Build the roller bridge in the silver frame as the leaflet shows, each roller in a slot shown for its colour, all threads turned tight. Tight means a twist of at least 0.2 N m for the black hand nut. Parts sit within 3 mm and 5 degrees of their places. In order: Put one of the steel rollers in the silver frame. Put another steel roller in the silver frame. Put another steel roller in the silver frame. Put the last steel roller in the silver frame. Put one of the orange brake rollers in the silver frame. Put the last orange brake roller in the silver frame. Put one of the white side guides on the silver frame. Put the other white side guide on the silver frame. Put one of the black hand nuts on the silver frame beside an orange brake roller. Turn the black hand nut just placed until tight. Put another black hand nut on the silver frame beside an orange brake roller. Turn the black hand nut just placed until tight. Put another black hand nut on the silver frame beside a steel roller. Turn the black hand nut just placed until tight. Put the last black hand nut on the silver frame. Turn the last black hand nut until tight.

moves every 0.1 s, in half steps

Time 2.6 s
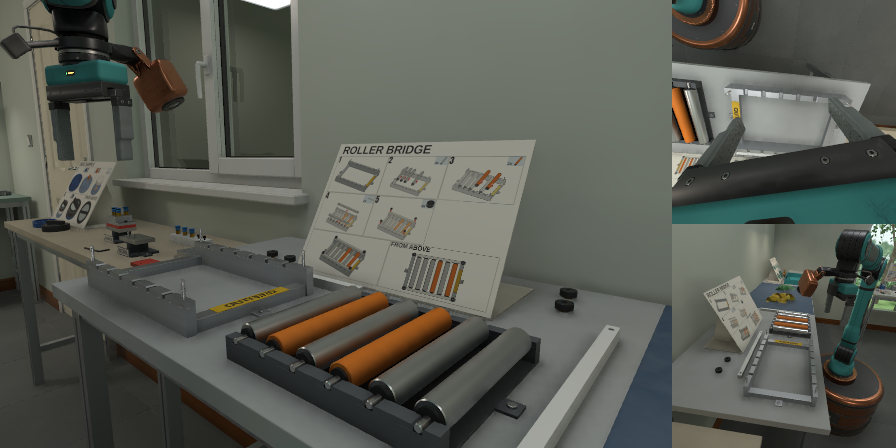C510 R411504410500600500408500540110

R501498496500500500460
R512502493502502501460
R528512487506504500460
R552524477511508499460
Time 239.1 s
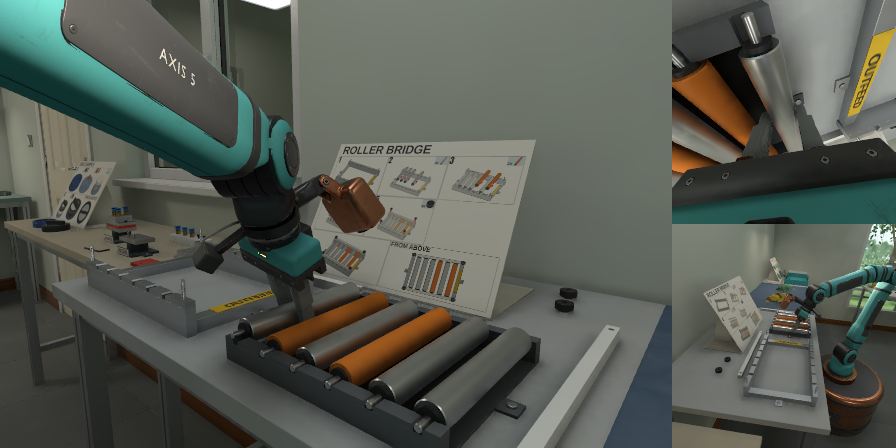C510 R484556391515590540428482567031

hold
hold
hold
hold
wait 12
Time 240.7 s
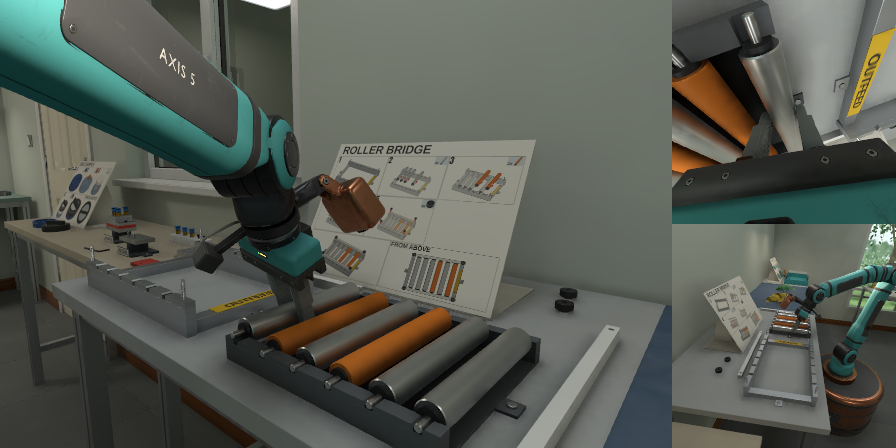C510 R484556391515590540428482567031

hold
hold
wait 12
R488488507
R490490506
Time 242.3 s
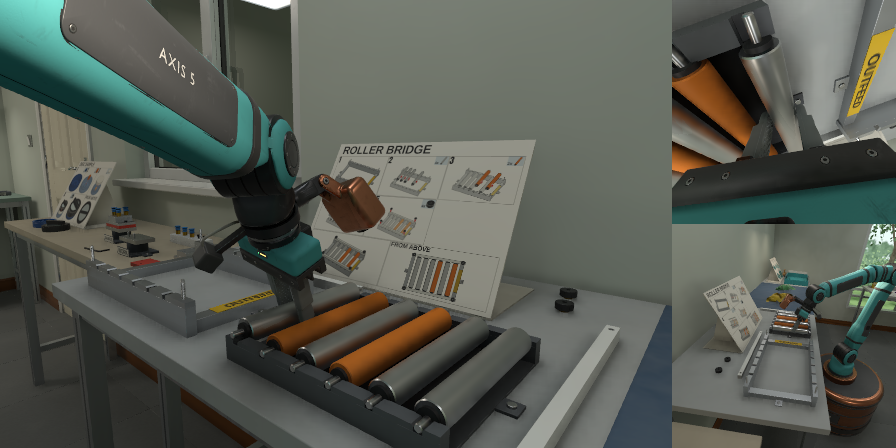C510 R484556391515590540428482567031

R492492506
R493492504
R495494503
hold
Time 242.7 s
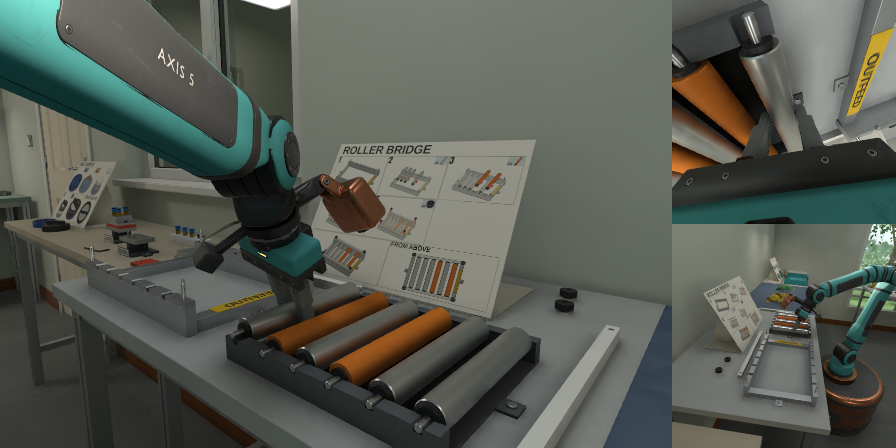C510 R484556391514590541428481567031

R495496503
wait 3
R496496501
hold
R498496501
R498496499
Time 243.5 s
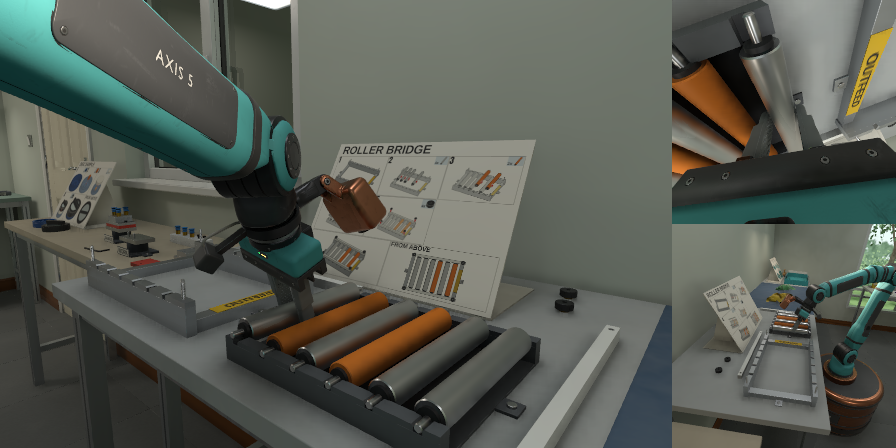C510 R484556391514590542428480567031

hold
hold
R498496499502498501510
R498496499502498501504
hold
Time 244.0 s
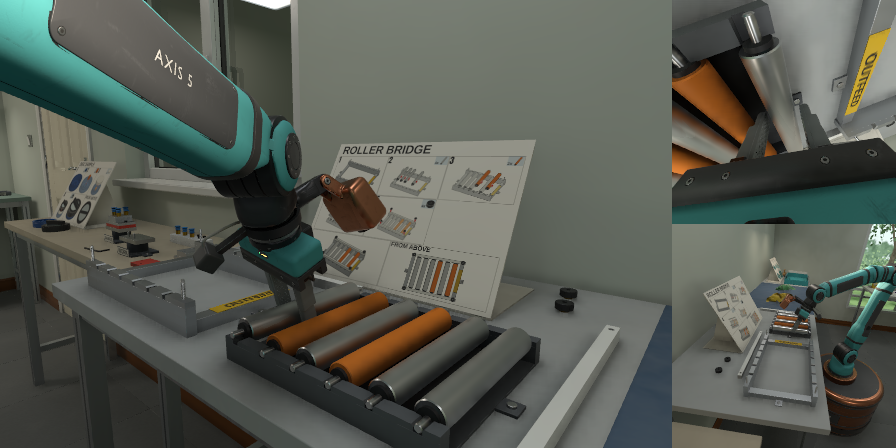C510 R484555392513590542428479566035

hold
hold
hold
R497498495505500505500
R494498492509500513500
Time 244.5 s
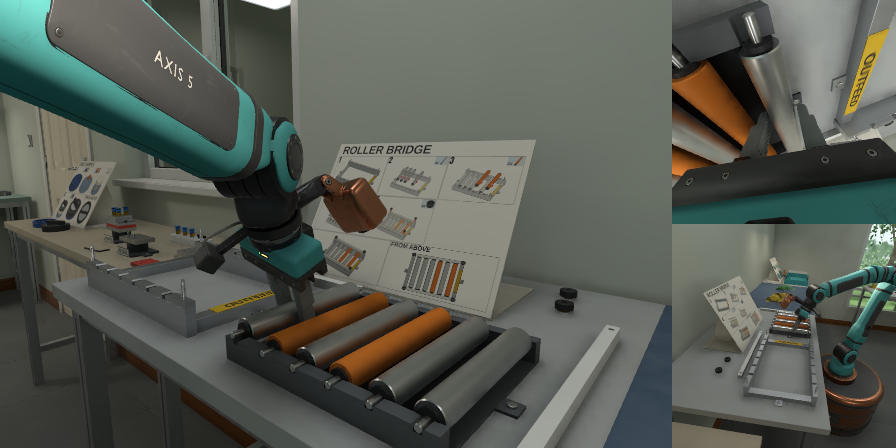C510 R484555391512589544428477566035

R494498490513498522500
R494498492517498528500
R497500497519498530500
R498502501519498528500
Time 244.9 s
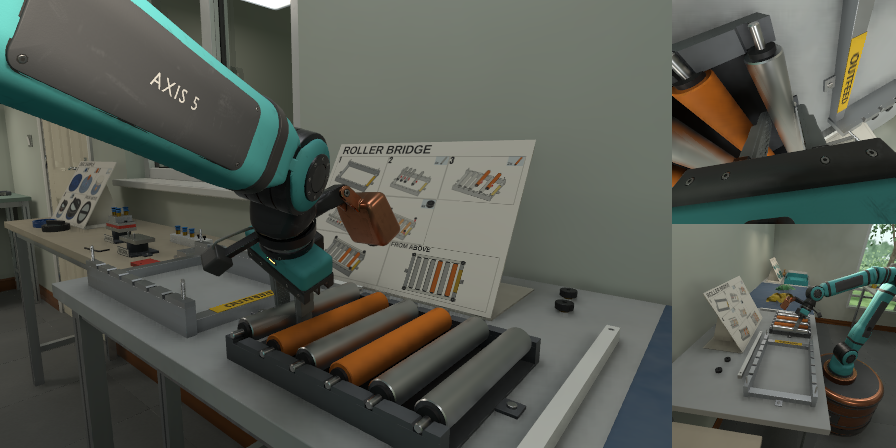C510 R483556390497585552433460562035

R498510508515498523500
R497516512510498515500
R497514510506500508500
hold
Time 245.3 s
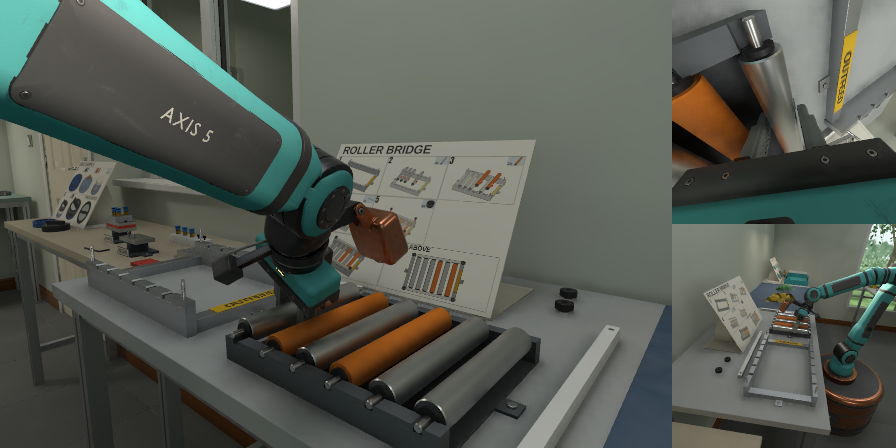C510 R483558392489582557436451559035

R500500500502500501500
hold
hold
R498498499500500500465
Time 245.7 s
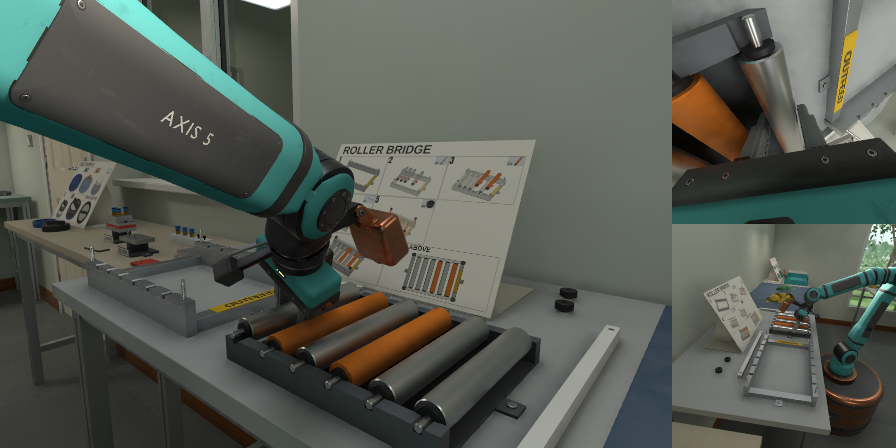C510 R483558392489581557436450559035

hold
hold
hold
hold
hold
R499496498
R499494498
R499492496
hold
R499490496
R499488496
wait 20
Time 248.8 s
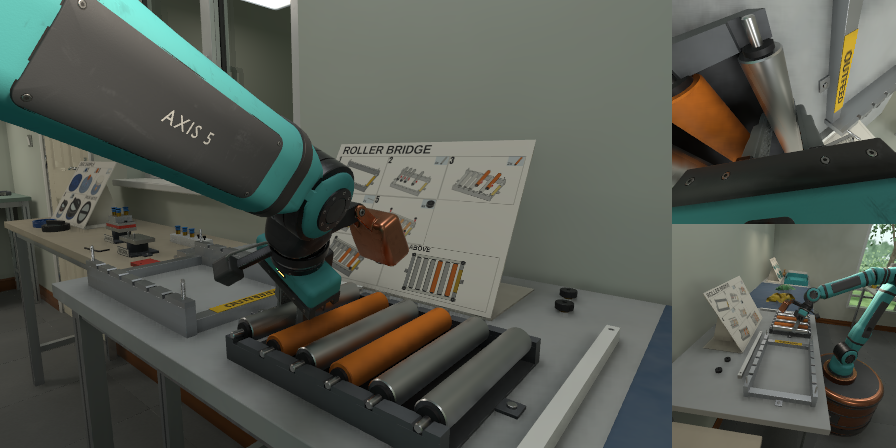C510 R483558392489582557436450559031

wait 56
R501488496
hold
hold
hold
hold
hold
hold
hold
hold
hold
hold
hold
hold
hold
hold
hold
R500488494
hold
hold
hold
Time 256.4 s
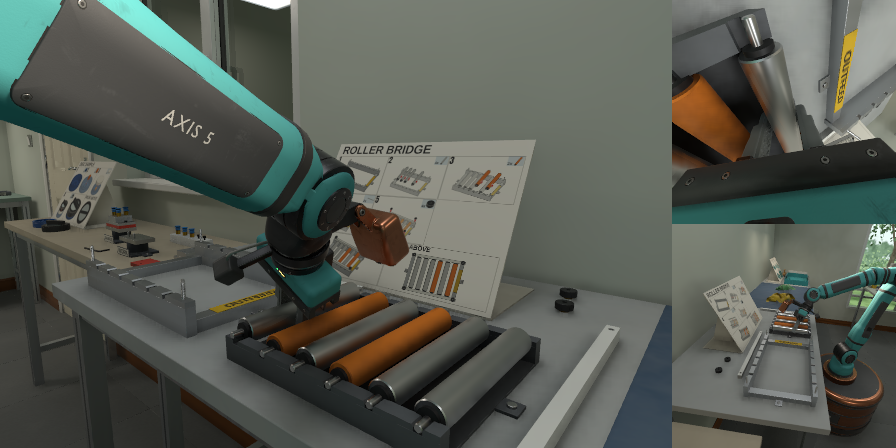C510 R483558392489582557436450559031

hold
hold
hold
hold
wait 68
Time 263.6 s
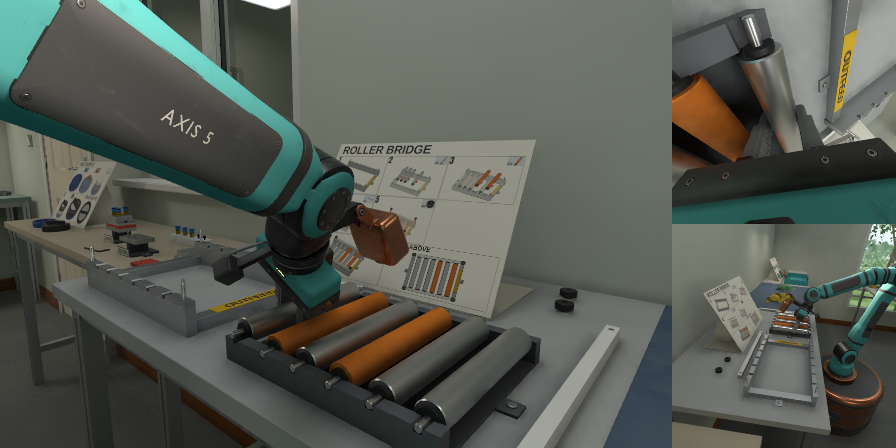C510 R483558392489582557436450559031

hold
hold
hold
hold
hold
hold
hold
hold
hold
hold
hold
hold
hold
hold
hold
hold
hold
hold
hold
hold
hold
hold
hold
hold
hold
hold
hold
hold
hold
hold
R499488496
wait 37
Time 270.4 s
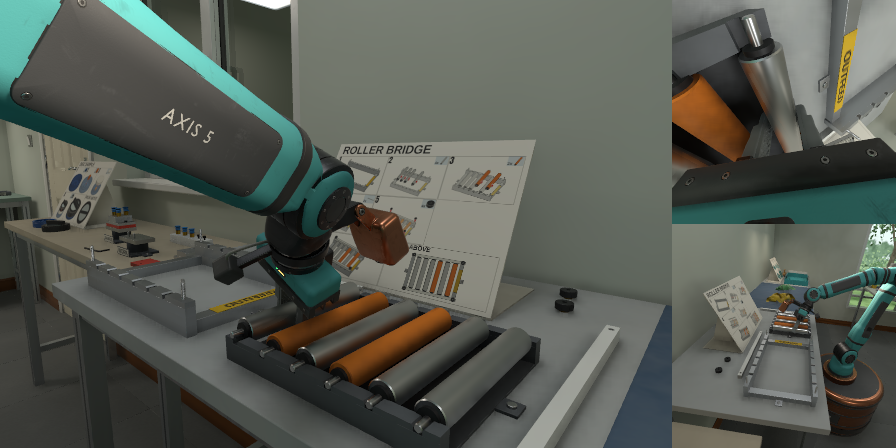C510 R483558392489582557436450559031

hold
hold
hold
hold
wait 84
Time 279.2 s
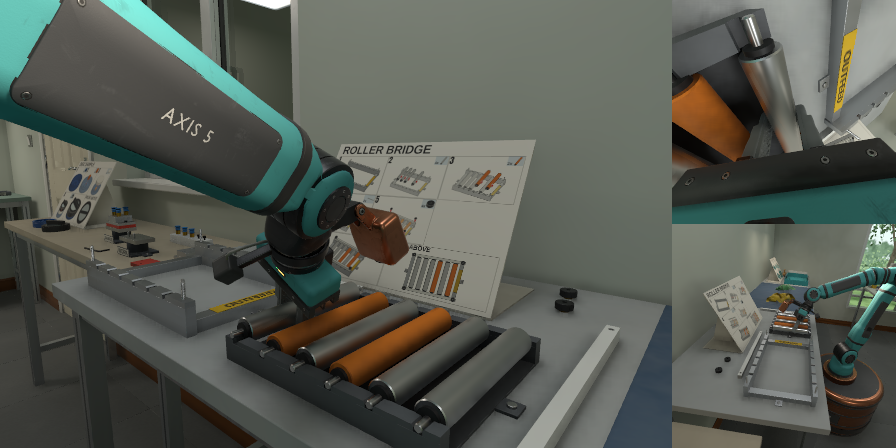C510 R483558392489582557436450559031

hold
hold
hold
hold
hold
hold
hold
hold
hold
hold
R501488496
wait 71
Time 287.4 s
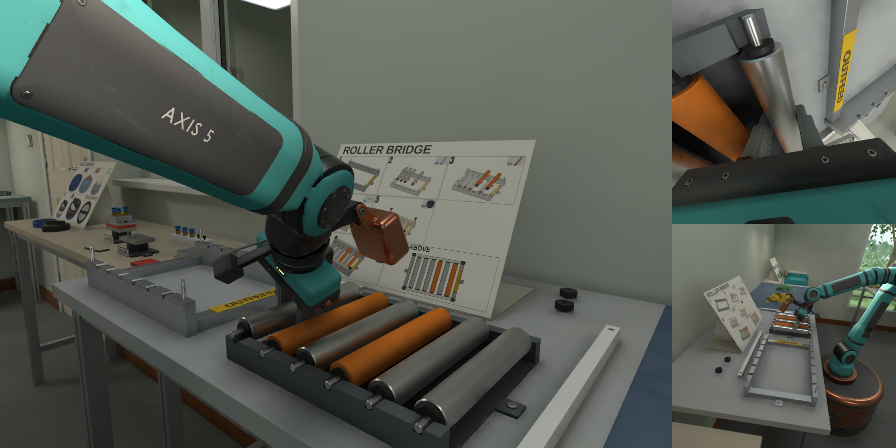C510 R483558392489582557437450559031

hold
hold
hold
hold
hold
hold
hold
hold
hold
R500488494
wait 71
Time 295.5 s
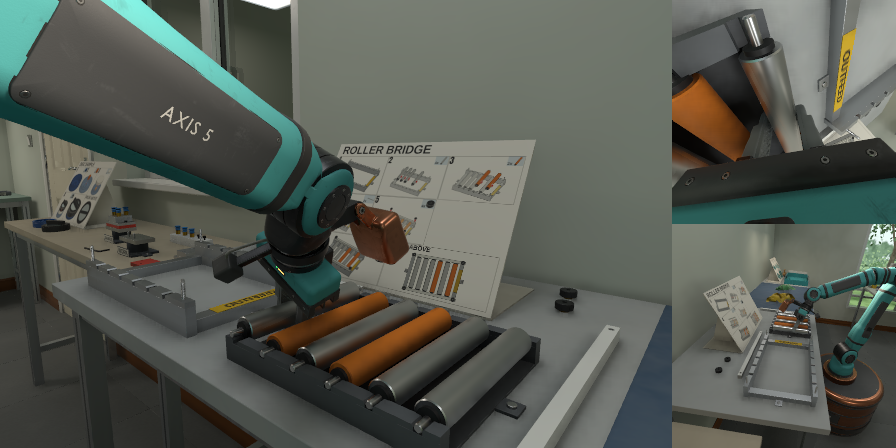C510 R483558392489582557437450559031

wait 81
R499488496
hold
hold
hold
hold
hold
hold
hold
hold
R499490496
hold
hold
hold
hold
hold
hold
hold
hold
hold
hold
hold
hold
hold
hold
hold
hold
hold
hold
hold
hold
hold
hold
hold
hold
hold
hold
hold
hold
hold
hold
hold
hold
hold
hold
hold
hold
hold
hold
hold
hold
hold
hold
hold
hold
hold
hold
hold
hold
hold
hold
hold
hold
hold
hold
hold
hold
hold
hold
hold
hold
hold
hold
hold
hold
hold
hold
hold
hold
hold
hold
hold
hold
hold
hold
hold
hold
hold
hold
hold
hold
R501490496
hold
hold
hold
hold
hold
hold
hold
hold
hold
hold
hold
hold
hold
hold
hold
hold
hold
hold
hold
hold
hold
hold
hold
hold
hold
hold
hold
R501488496
hold
hold
hold
hold
hold
hold
hold
hold
hold
hold
hold
hold
hold
hold
hold
hold
hold
hold
hold
hold
hold
hold
hold
hold
hold
hold
hold
hold
hold
hold
hold
hold
hold
hold
hold
hold
hold
hold
hold
hold
hold
hold
hold
hold
hold
hold
hold
hold
hold
hold
hold
hold
hold
hold
hold
hold
hold
hold
hold
hold
hold
hold
hold
hold
hold
hold
hold
hold
hold
hold
hold
hold
hold
hold
hold
hold
hold
R499488496
hold
hold
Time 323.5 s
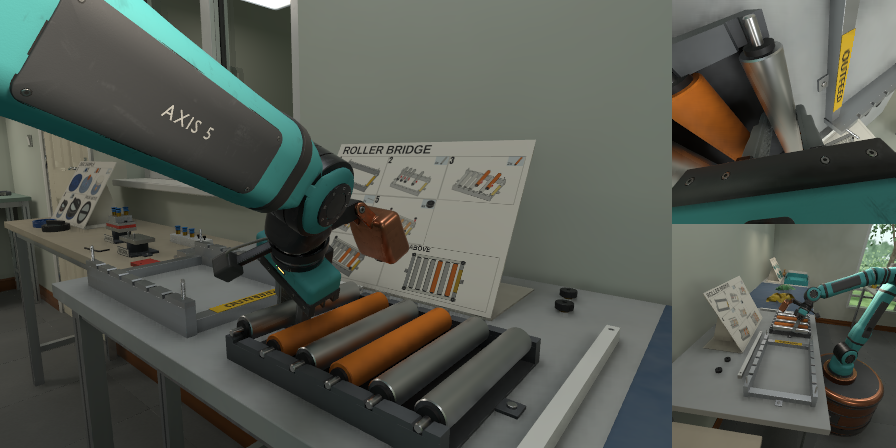C510 R483557392489582556437451560031

hold
hold
hold
hold
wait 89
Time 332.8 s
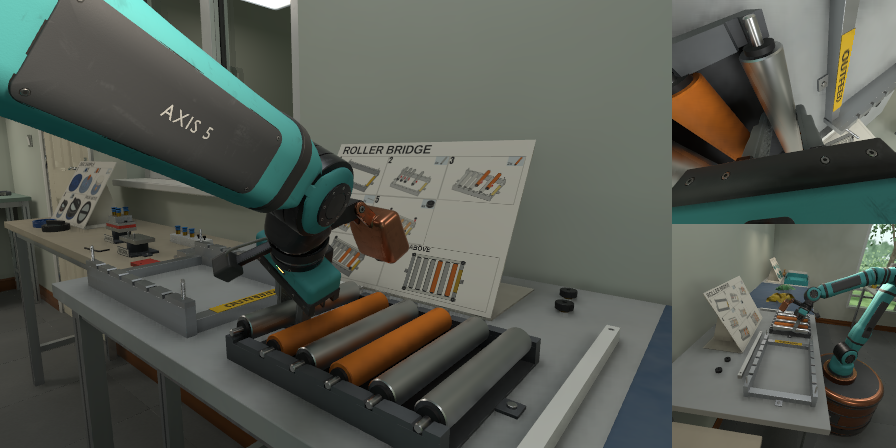C510 R483557392489582557437451560031

hold
hold
hold
hold
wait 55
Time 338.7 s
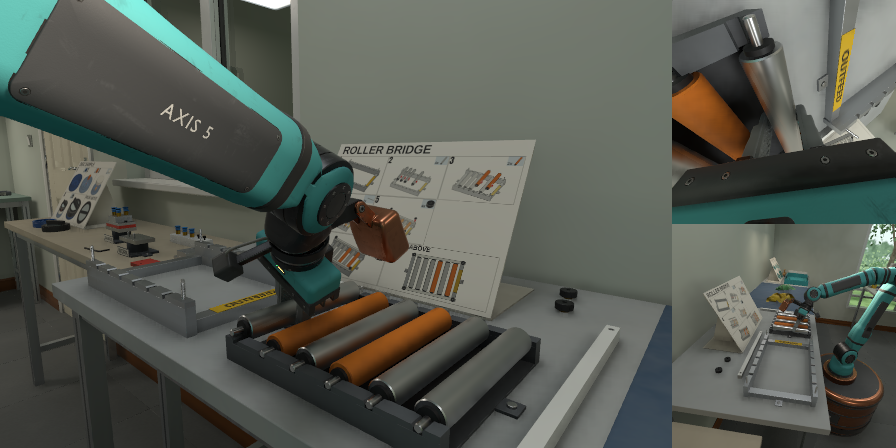C510 R483557392489582557436451559031

hold
hold
hold
hold
hold
hold
hold
hold
hold
hold
hold
hold
hold
hold
hold
hold
hold
hold
hold
hold
hold
R499490496
hold
hold
hold
hold
hold
hold
hold
hold
hold
hold
hold
hold
hold
hold
hold
hold
hold
hold
hold
hold
hold
hold
hold
hold
hold
hold
hold
hold
hold
hold
hold
hold
hold
hold
hold
hold
hold
hold
hold
hold
hold
hold
R499490496
hold
hold
hold
hold
hold
hold
hold
hold
hold
hold
hold
hold
hold
hold
hold
hold
hold
hold
hold
hold
hold
hold
hold
hold
hold
hold
hold
hold
hold
hold
hold
hold
hold
hold
R499488496
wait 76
R499490496
hold
hold
hold
hold
hold
hold
hold
hold
hold
hold
hold
hold
hold
hold
hold
hold
hold
hold
hold
hold
hold
hold
hold
hold
hold
hold
hold
hold
hold
hold
hold
hold
hold
hold
hold
hold
hold
hold
hold
hold
hold
hold
hold
hold
hold
hold
hold
hold
hold
hold
hold
hold
hold
hold
hold
R501490496
hold
hold
hold
hold
hold
hold
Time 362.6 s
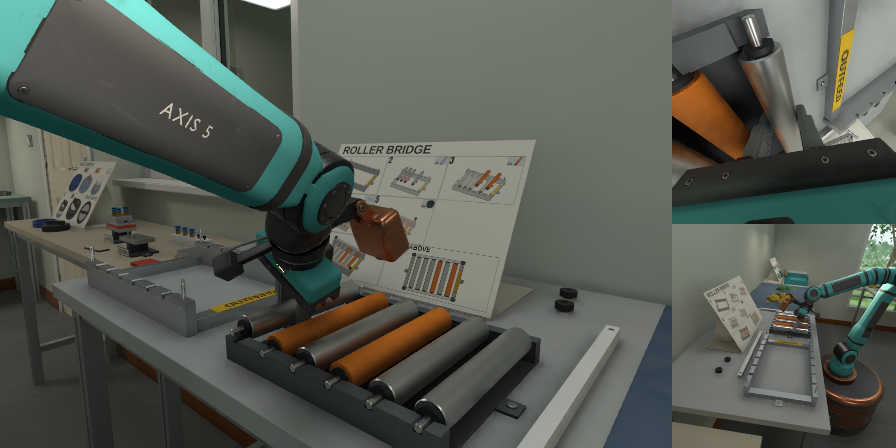C510 R483557392489582557436450559031

hold
hold
hold
hold
hold
hold
hold
hold
hold
hold
hold
hold
hold
hold
hold
hold
hold
hold
hold
hold
hold
hold
hold
hold
hold
hold
hold
hold
hold
hold
hold
hold
hold
hold
hold
hold
hold
hold
hold
hold
hold
hold
hold
hold
hold
hold
hold
hold
hold
hold
hold
hold
hold
hold
hold
hold
hold
hold
hold
hold
hold
hold
hold
R499490496
hold
hold
hold
hold
hold
hold
hold
hold
R501488496
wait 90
R499490496
hold
hold
hold
hold
hold
hold
hold
hold
hold
hold
hold
hold
hold
hold
hold
hold
hold
hold
hold
hold
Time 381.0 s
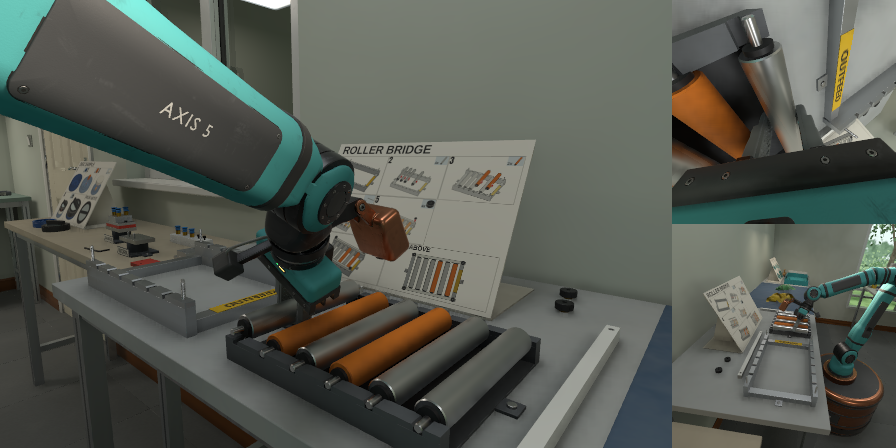C510 R483557392489582557436451559031

hold
hold
hold
hold
hold
hold
hold
hold
hold
hold
hold
hold
hold
hold
hold
hold
R499488496
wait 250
R502490494
hold
hold
hold
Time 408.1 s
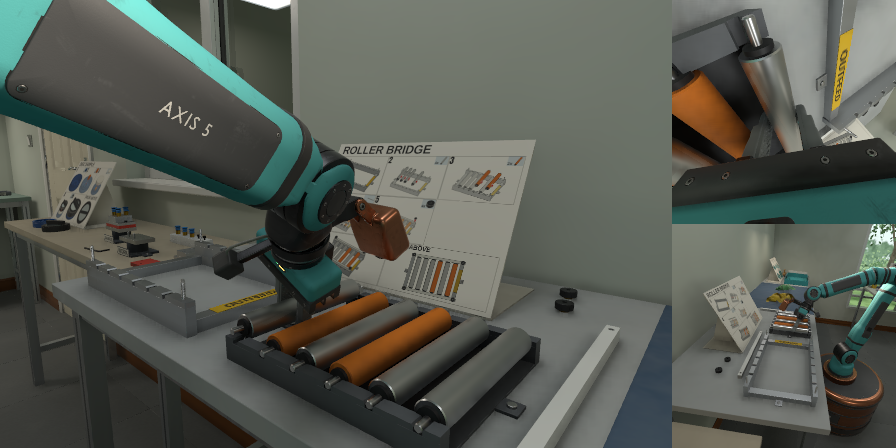C510 R483556392489582557436450559031

hold
hold
hold
hold
hold
hold
hold
hold
hold
hold
hold
hold
hold
hold
hold
hold
hold
hold
hold
hold
R501490496
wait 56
R501488496
hold
hold
hold
hold
hold
hold
hold
hold
hold
hold
hold
hold
hold
hold
hold
hold
hold
hold
hold
hold
hold
hold
hold
hold
hold
hold
hold
hold
hold
hold
hold
hold
hold
hold
hold
hold
hold
hold
hold
hold
R499490496
hold
hold
hold
hold
hold
hold
hold
hold
hold
hold
hold
hold
hold
hold
hold
hold
hold
hold
hold
hold
hold
hold
hold
hold
hold
hold
hold
hold
hold
hold
hold
hold
hold
hold
hold
hold
hold
hold
hold
hold
hold
hold
hold
hold
hold
hold
hold
R501490496
hold
hold
hold
hold
hold
hold
hold
hold
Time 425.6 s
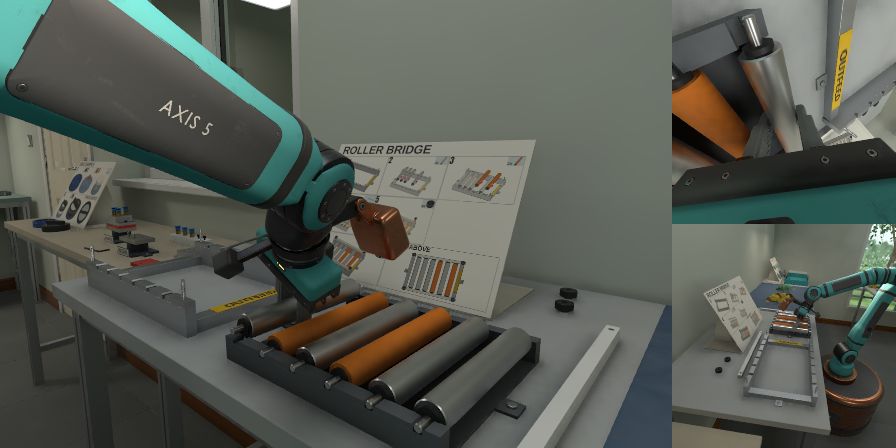C510 R483556392489582557436451559031

hold
hold
hold
hold
hold
hold
hold
hold
hold
hold
hold
hold
hold
hold
hold
hold
hold
hold
hold
hold
hold
hold
hold
hold
hold
hold
hold
hold
hold
hold
hold
hold
hold
hold
R499488496
hold
hold
hold
hold
hold
hold
hold
hold
hold
hold
hold
hold
hold
hold
hold
hold
R499490496
hold
hold
hold
hold
hold
hold
hold
hold
hold
hold
hold
hold
hold
hold
hold
hold
hold
hold
hold
hold
hold
hold
hold
hold
hold
hold
hold
hold
hold
hold
hold
hold
hold
hold
hold
hold
hold
hold
hold
R501490496
hold
hold
hold
hold
hold
hold
hold
hold
hold
hold
hold
hold
hold
hold
hold
hold
hold
hold
hold
hold
hold
hold
hold
hold
hold
hold
hold
hold
hold
hold
hold
hold
hold
hold
hold
hold
hold
hold
hold
hold
R502490494
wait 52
R499490496
hold
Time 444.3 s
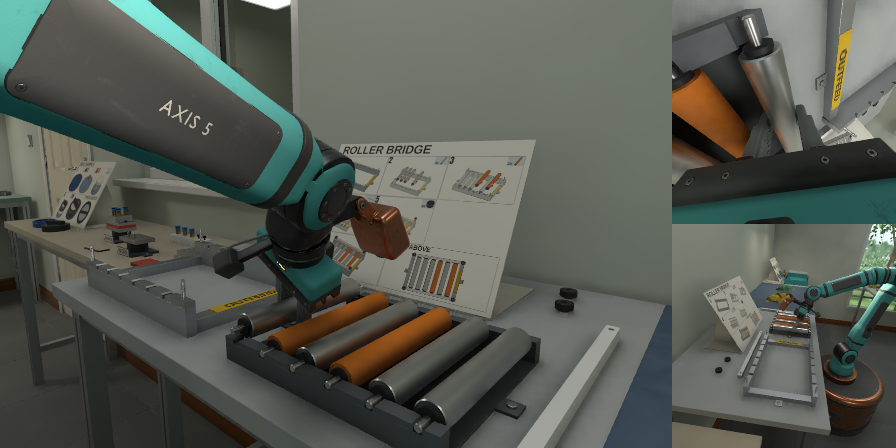C510 R483556392489582557436450559031

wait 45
R501488496
hold
hold
hold
hold
hold
hold
hold
hold
hold
hold
hold
hold
hold
hold
hold
hold
hold
hold
hold
hold
hold
hold
R499490496
hold
hold
hold
hold
hold
hold
hold
hold
hold
hold
hold
hold
hold
hold
hold
hold
hold
hold
hold
hold
hold
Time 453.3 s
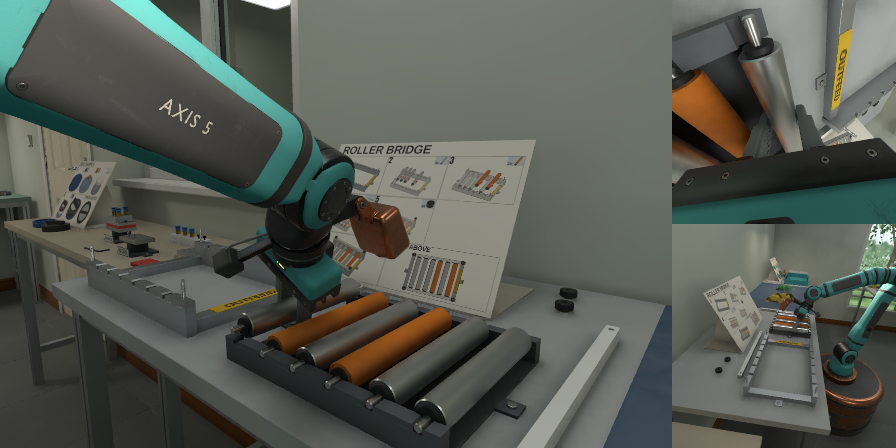C510 R483556392489582557436451559031

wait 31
R502490494
hold
hold
hold
hold
hold
hold
hold
hold
hold
hold
hold
hold
hold
hold
hold
hold
hold
hold
hold
hold
hold
hold
hold
hold
hold
hold
hold
hold
R499488496
hold
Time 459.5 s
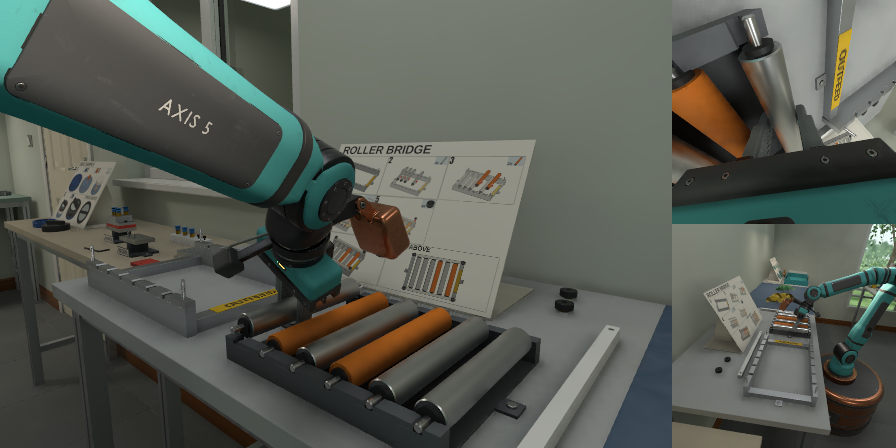C510 R483556392489582557436450559031

hold
hold
hold
hold
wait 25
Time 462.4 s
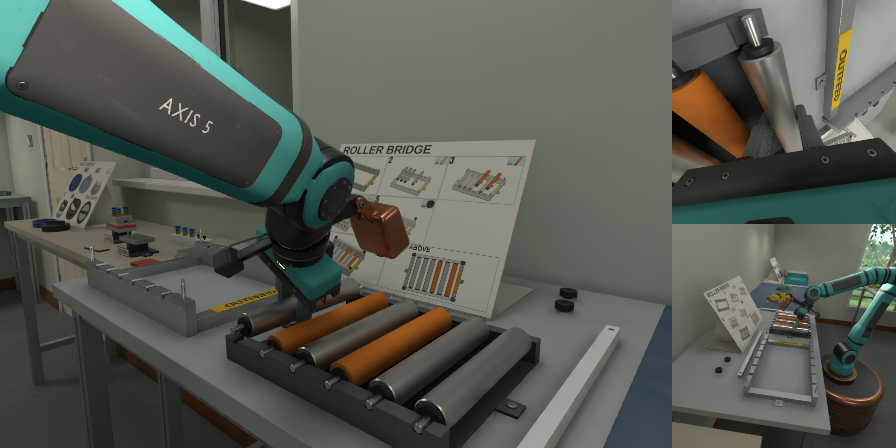C510 R483555392489582557436451559031

hold
hold
hold
R501498498
hold
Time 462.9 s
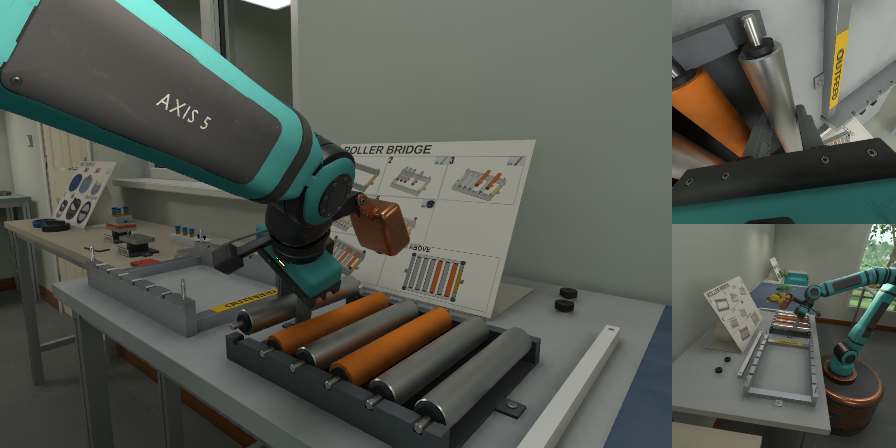C510 R483555392489581557436450559031

hold
hold
R499478498
R496458499
R488440507501500498500
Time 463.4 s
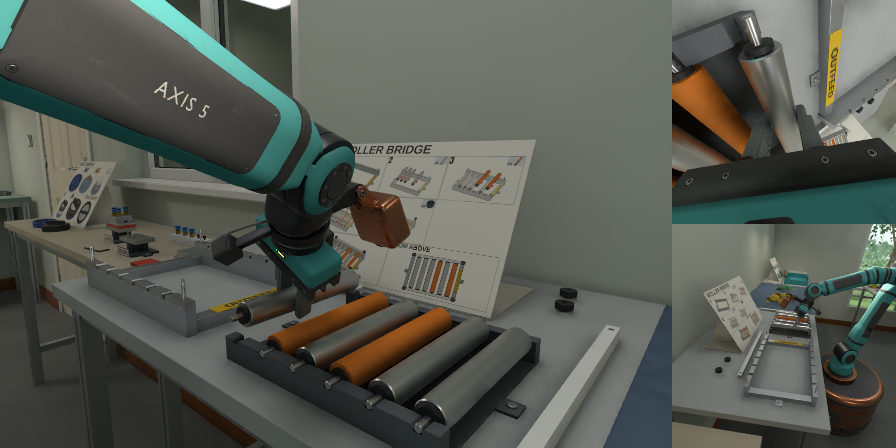C510 R483551392489581557436450559031

R476436520497500497500
R453444541493500494500
R434452559491498494500
R416460572490498491500
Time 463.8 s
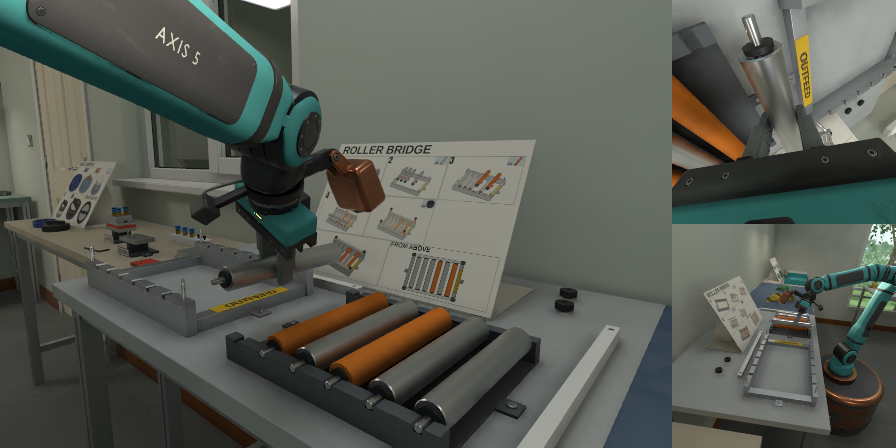C510 R475542399492584553434455561031

R410464579488498491500
R405466582488500491500
R405466582488500491500
R405468582488498491500
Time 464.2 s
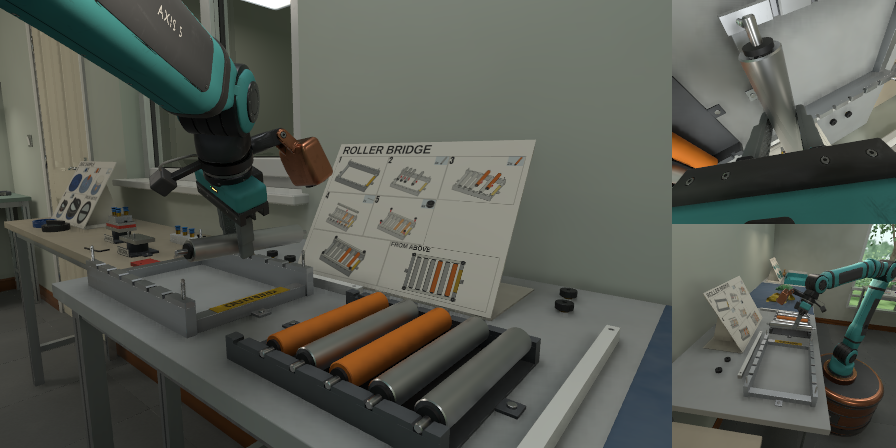C510 R459537413498589546432465564031

R405470582487498488500
R405476582487498488500
R405480584487500488500
R405486584486498490500
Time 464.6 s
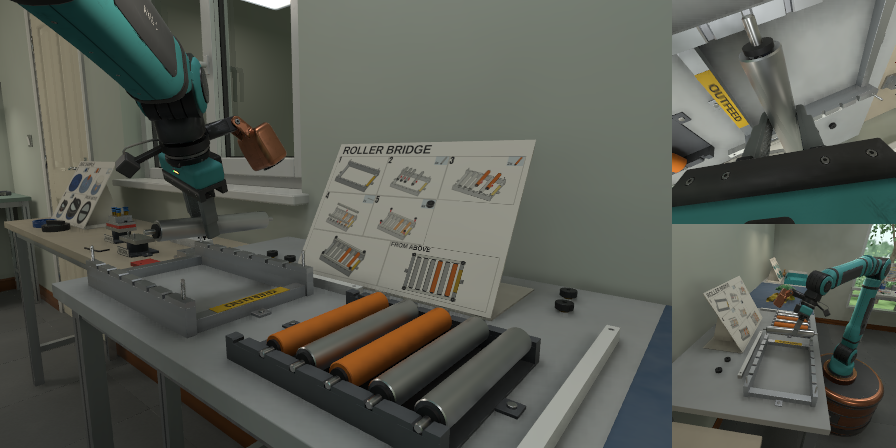C510 R443533428504592539429475566031

R405494584486498490500
R405502582487498488500
R407508582487500488500
R407512582487500488500
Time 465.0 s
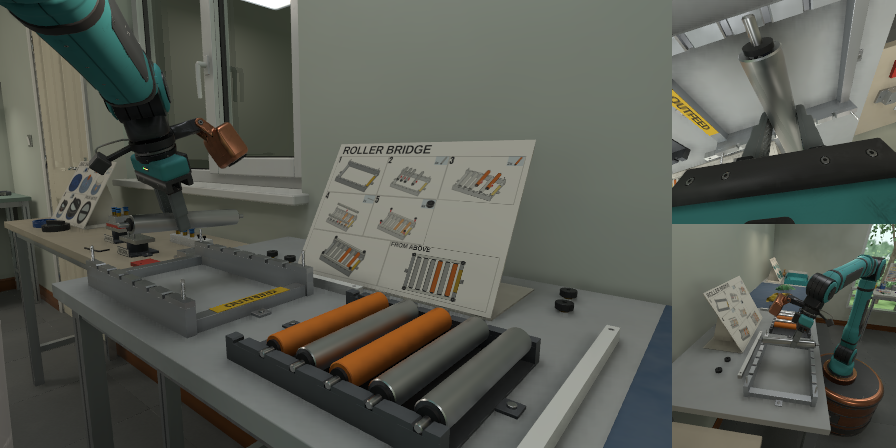C510 R427534443511595531427486568031

R409516583487500488500
R412520578489498489500
R420522572489498489500
R437530555492498492500
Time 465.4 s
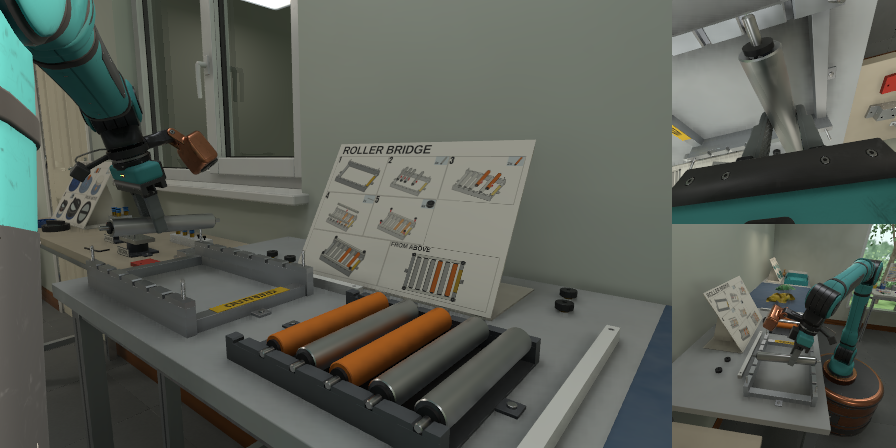C510 R412538456517596523426497568031

R455540537493500494500
R476542520
R490538508
R498522501
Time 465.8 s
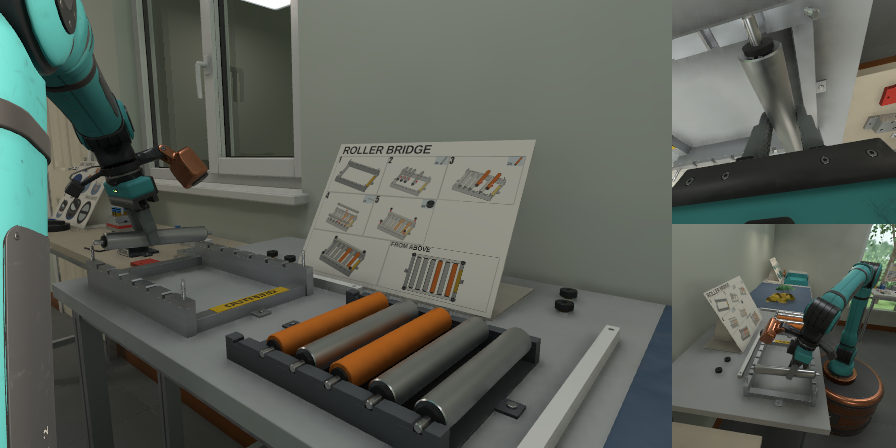C510 R407546460519596521427500568031

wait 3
R501496498
hold
hold
R502494499
hold
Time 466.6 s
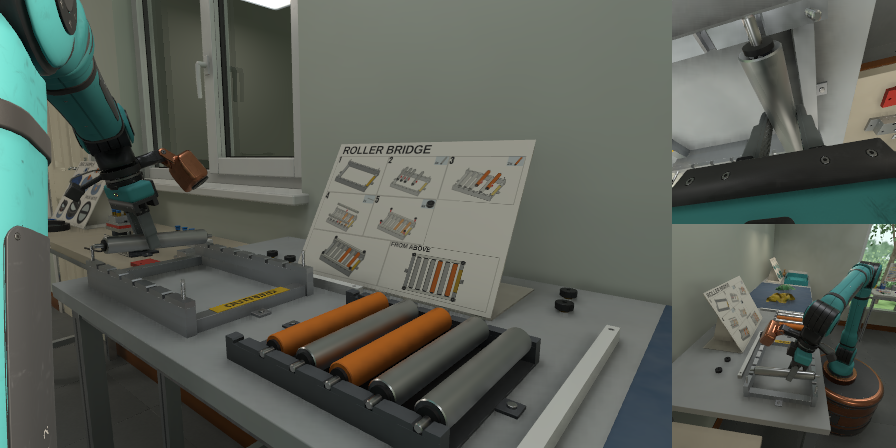C510 R407547460519596521426500568031

hold
hold
R503506497
R503516497
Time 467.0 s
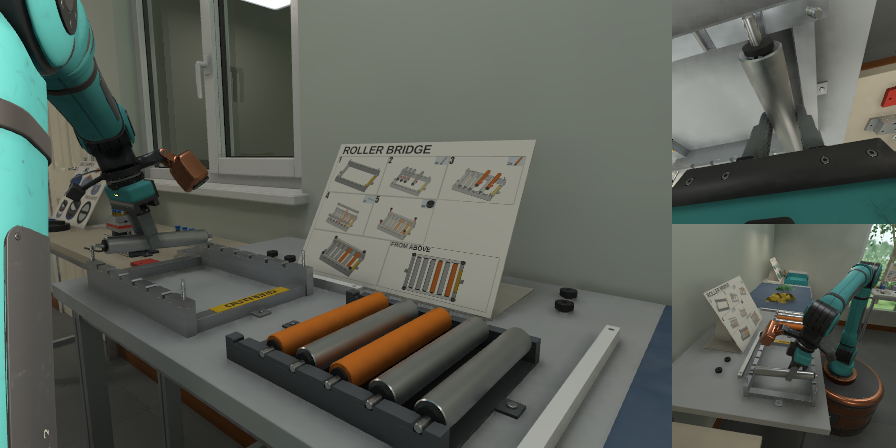C510 R407547460519596521426500568031

R504520499
R506516502
R507508504
R507504504
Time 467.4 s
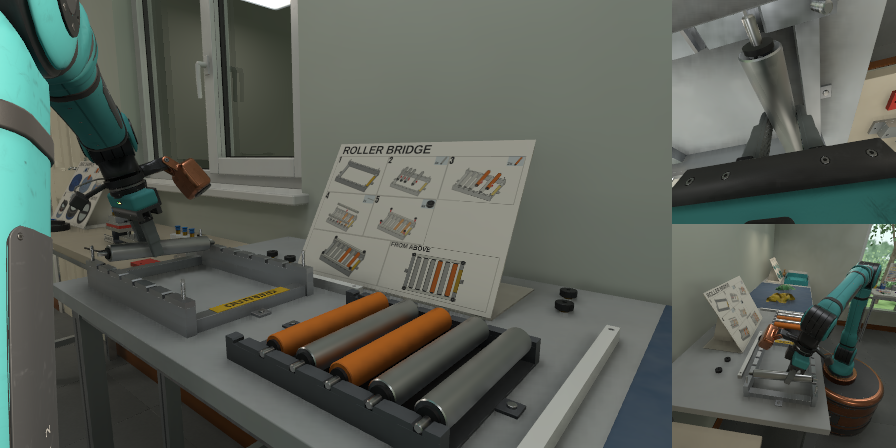C510 R408551461519596521426500568031

R505504504502500499500
R504508501503500497500
R504510501505500495500
R502514499505500495500
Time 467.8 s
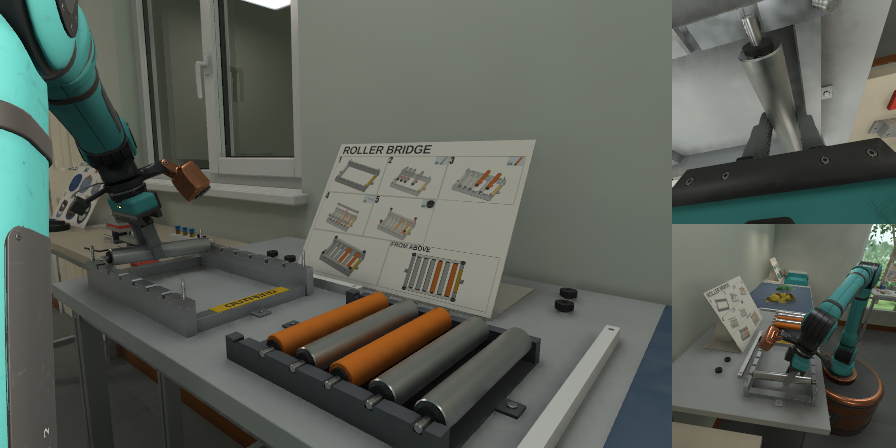C510 R408553462521595523426500568031

R501512498505500495500
R501512496505500495500
hold
hold
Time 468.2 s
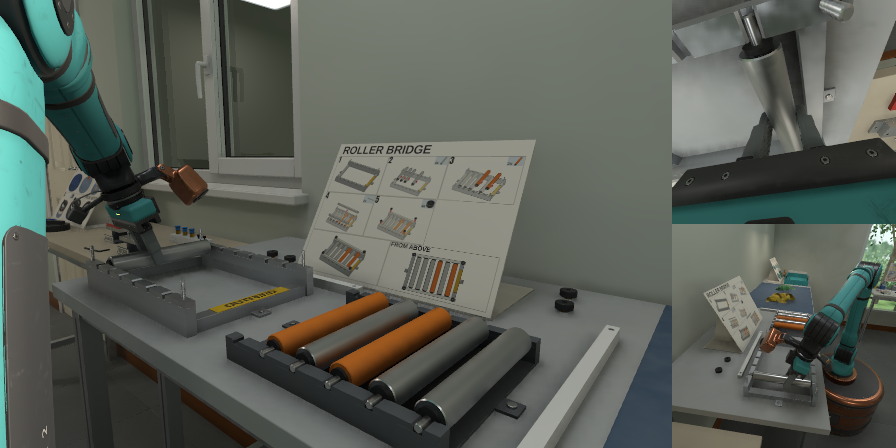C510 R408555462523594526426500568031

hold
R501496496
hold
R501498496500500500510
R501498496500500500507
hold
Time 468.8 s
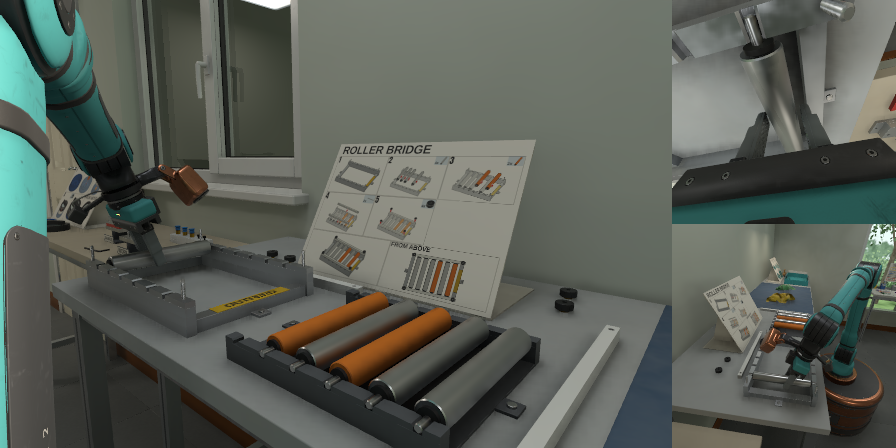C510 R408555461523594525426500568039

hold
hold
hold
R496476493
R494456484500500500497
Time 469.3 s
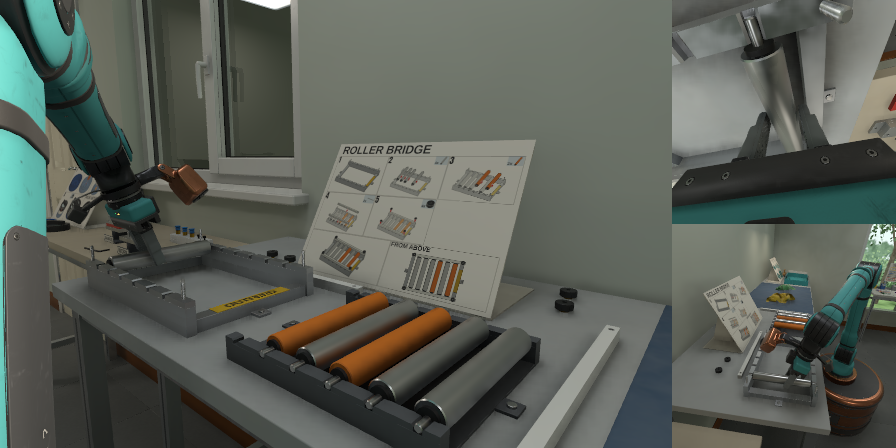C510 R408554461523594525426500568038

R500440469
R515440454501500498500
R542454437499500498500
R567472423497500495500
